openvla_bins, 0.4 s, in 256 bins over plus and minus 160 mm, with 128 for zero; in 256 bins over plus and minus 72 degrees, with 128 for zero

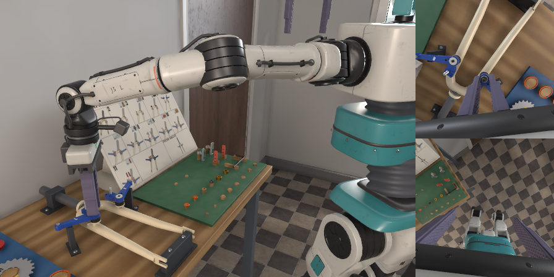R 325 -361 1033, -1 93 37, 94 -12 32, 128. L -265 157 724, -1 93 37, 18 37 -91, 20. Base. Camera 513, 1 -93 -37

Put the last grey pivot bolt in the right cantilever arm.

128 128 128 128 128 128 255 129 124 128 128 126 127 44 128 128 128
